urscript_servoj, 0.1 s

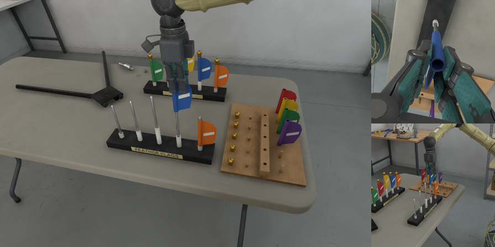R joints 130 28 57 93 125 81 2, 765 -97 1034, -2 -2 -100, 75 -66 0, 15. Torso joints 496. Camera 235 129 1394, 68 -31 -66, -45 -89 -5
servoj([2.2689, 0.4957, 0.9996, 1.6160, 2.1764, 1.4108, 0.0361])
rq_move(222)
set_torso([0.496])

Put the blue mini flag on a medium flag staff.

servoj([2.2315, 0.5013, 0.9769, 1.6527, 2.1395, 1.3502, 0.0561])
rq_move(255)
